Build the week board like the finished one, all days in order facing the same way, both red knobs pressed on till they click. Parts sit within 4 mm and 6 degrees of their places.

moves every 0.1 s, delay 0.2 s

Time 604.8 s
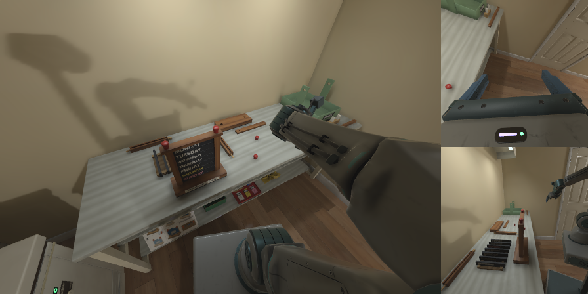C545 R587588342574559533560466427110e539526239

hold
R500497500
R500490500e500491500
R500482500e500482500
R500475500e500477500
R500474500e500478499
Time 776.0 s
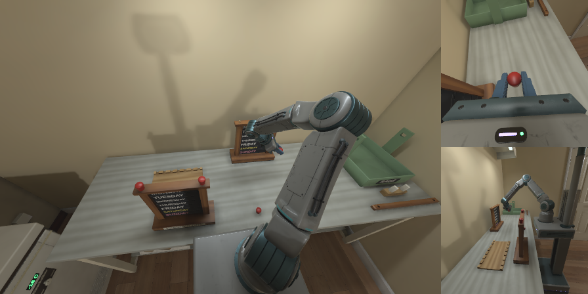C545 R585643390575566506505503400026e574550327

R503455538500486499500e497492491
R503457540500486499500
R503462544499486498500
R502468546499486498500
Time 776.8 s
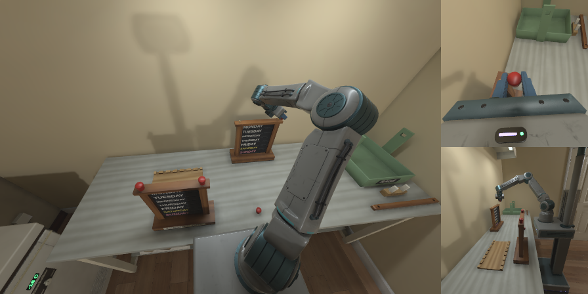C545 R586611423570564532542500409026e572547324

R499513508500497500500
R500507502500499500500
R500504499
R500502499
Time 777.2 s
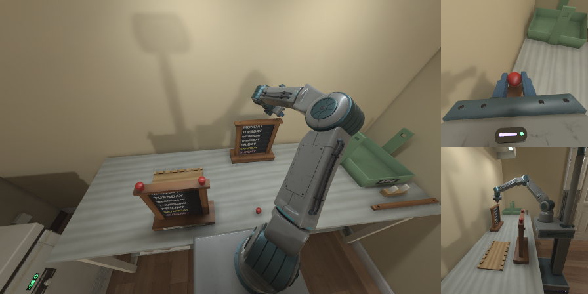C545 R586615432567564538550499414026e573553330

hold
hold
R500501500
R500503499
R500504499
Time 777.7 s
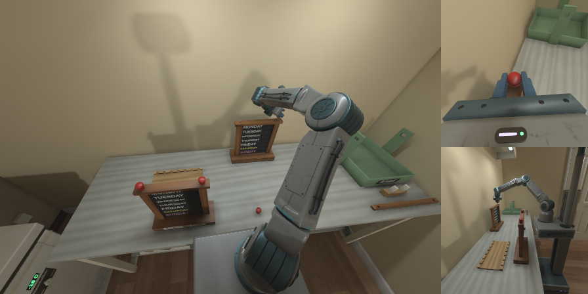C545 R586616432567564538550499414026e573553330

R500505499
R500506500
R500506500
R500506500
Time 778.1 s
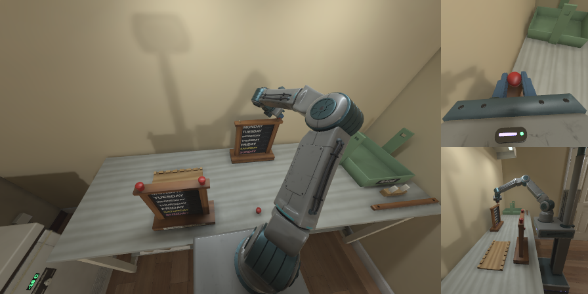C545 R586617432567564538550499414026e573553330

R500506500
R500506500
R500506500
R500505500
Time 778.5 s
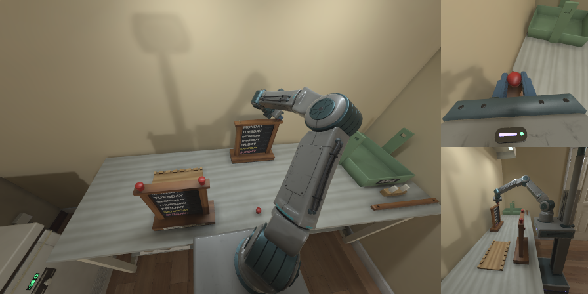C545 R586620432567564538550499414026e573554331

R500507500500500500500
R500507500
hold
hold
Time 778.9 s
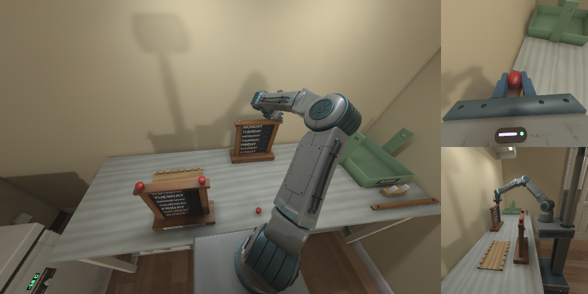C545 R586621432567563539550499414026e573554332

hold
R501505501
R501503501
R501500500
R500499500
Re503502500
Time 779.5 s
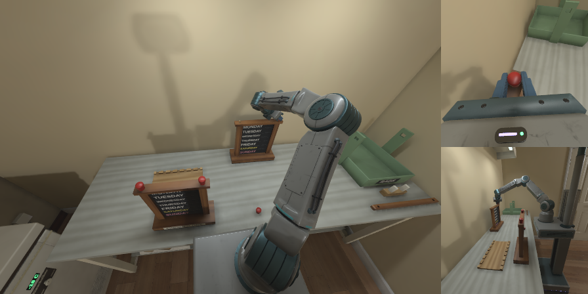C545 R586621432567563538550499414025e573554332

hold
R501498500
hold
hold
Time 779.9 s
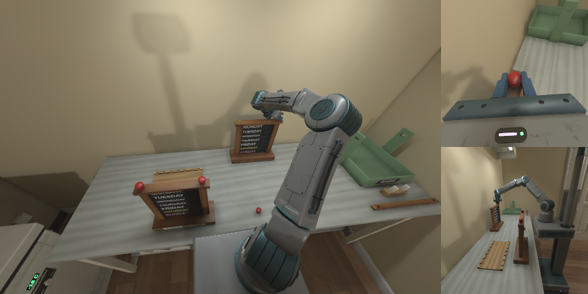C545 R586621432567564538550499414026e574554331

R500500500500500500500
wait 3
R500499499500500500528
hold
hold
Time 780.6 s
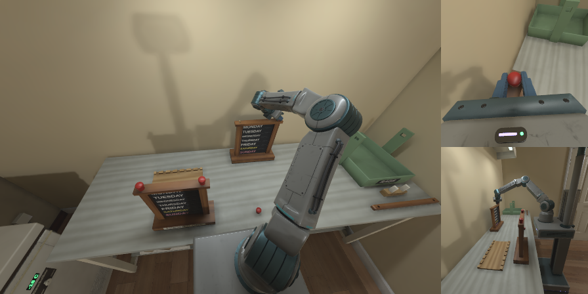C545 R586621432567564538550499414026e574555331

hold
hold
hold
R496496498
R492492496
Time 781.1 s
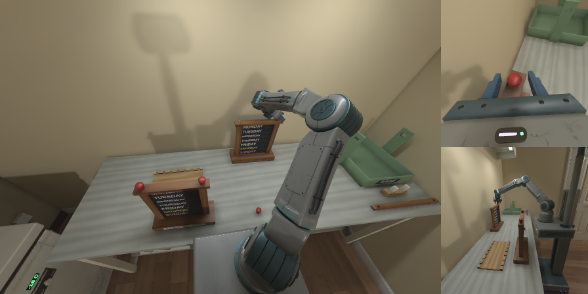C545 R586620432567564538550499414054e574554331

R485486490
R480484483
R478487473
R477494465501502500500e492480480
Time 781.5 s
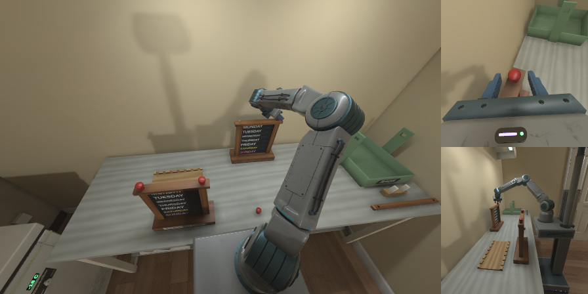C545 R582617429567564538550499414054e572552329

R478503457501505500500e491481480
R479511452501508500510e489484484
R480517450501511500500e488487489
R480520450501513500500e488491494
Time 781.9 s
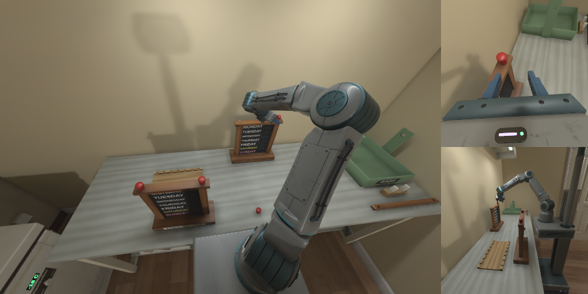C545 R573615414568563536547500412054e569544321

R480523451501515500500e488495499
R480526451501515500500e489498503
R481527452501515500500e491501506
R481529453501515501500e492503509
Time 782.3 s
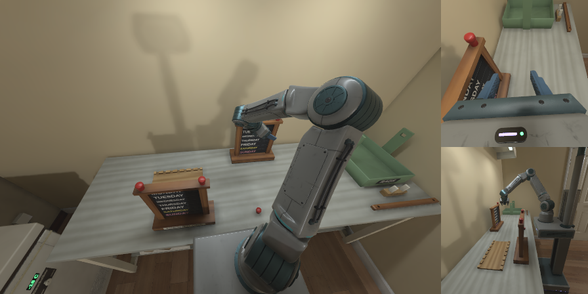C545 R566624394574562525530503405064e564539318

R481531454501515501500e493506513
R481532455500515501500e494509517
R482533455499514501500e495513520
R482535456499514501500e495515523
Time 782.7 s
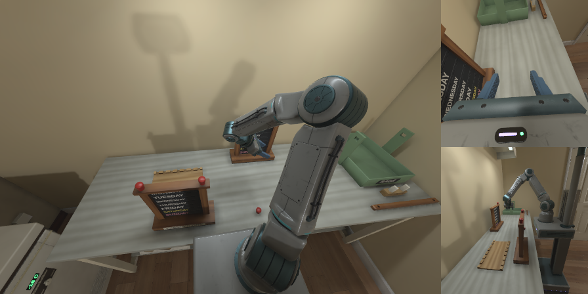C545 R558635374577562511511505401064e560540321

R482536457499514501500e495519526
R482537459499515501500
R483539460498514501500
R484540461498514501500
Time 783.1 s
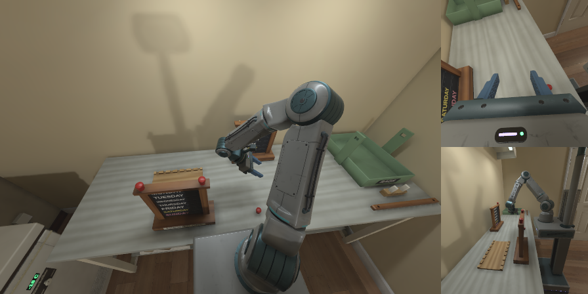C545 R551649357578563496491505400064e558546330

R485542463498514501500e495534531
R486541466498513501500e497537530
R489537472498511501500
R493531478498509501500
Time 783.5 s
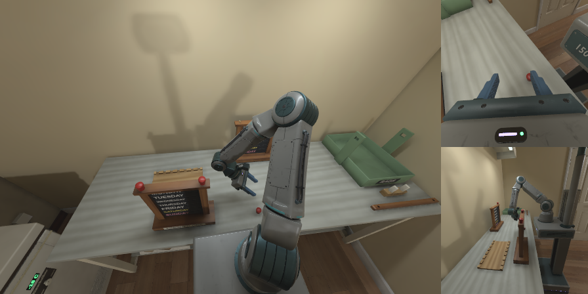C545 R545666341575563480472502404064e555557342

R497521486499506501500
R500512493
hold
hold
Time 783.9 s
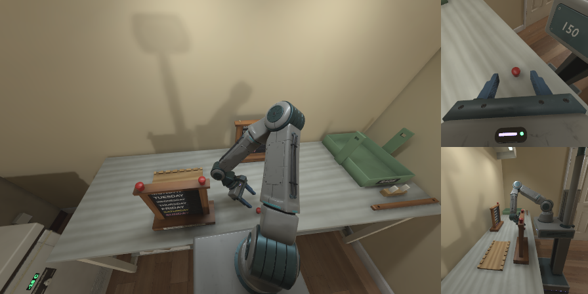C545 R543677333571563470462500408064e553569350

hold
R504505499
R508512497
R514522494e507518508
R517528492e509524510
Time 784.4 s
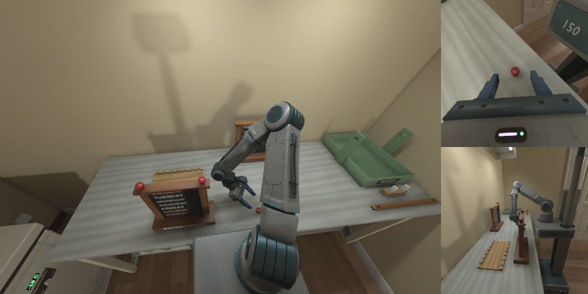C545 R544678333571564471462500408064e554570351

R519530491e510525509
R518527492e508522507
R515522494e507518505
R511517495e505514504
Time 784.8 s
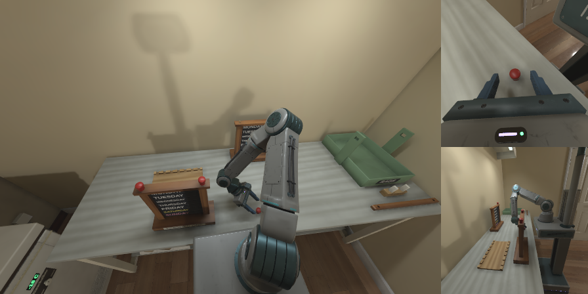C545 R550689330571564470461500408064e557579355

R507511497
R504505498
R501502499
hold
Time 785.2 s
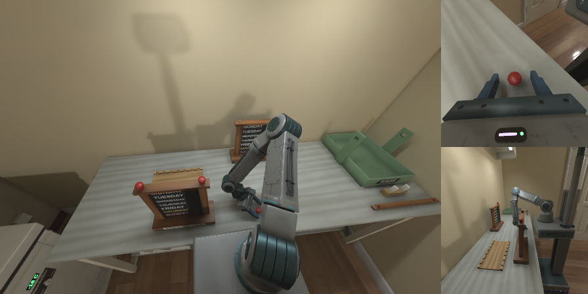C545 R555696328571564470461500408064e559584356

hold
hold
R500500500500500500460
R500500500500500500460
R500500500500500500460
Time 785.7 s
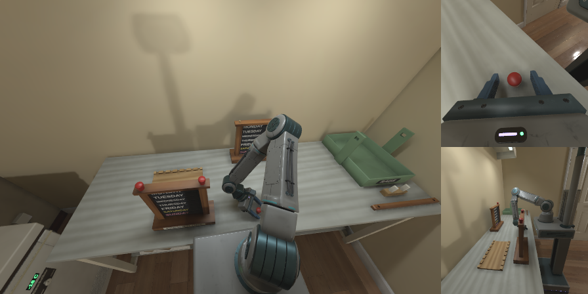C545 R555696328571564470462500408064e559585357

R500500500500500500473
hold
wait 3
R500495500
R500488501
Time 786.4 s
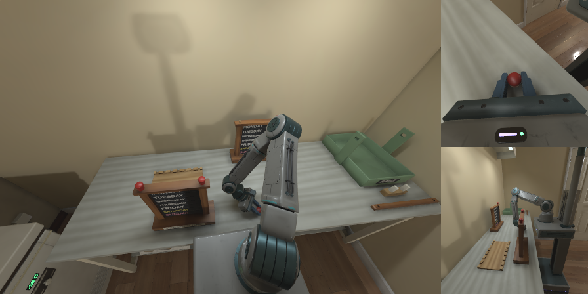C545 R555696328571564470462500408026e559585357

R500478504500498501500
R500470510500496502500e505468485
R499464521500493504500e507460478
R499461531500489505500e506457474
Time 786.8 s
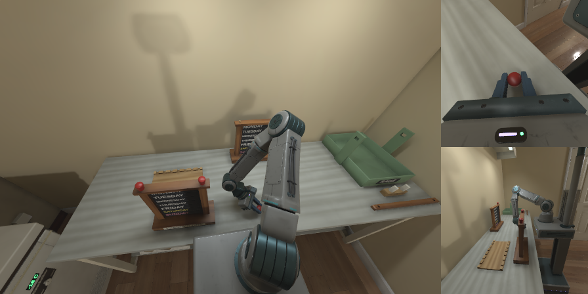C545 R555690329571565472463500407026e559580355

R499460540500485506500e504457470
R498460544501482505500e503460470
R497460546501481505500
R496460545501481504500
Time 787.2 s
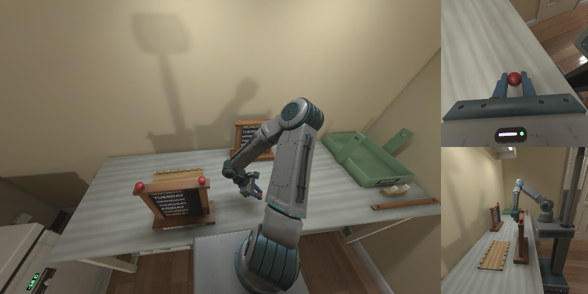C545 R554675342570570483479497402026e562563344

R495459545501480503500
R495460544501479502500e498475473
R494460543501479501500e499478474
R493460542501479501500e499481476
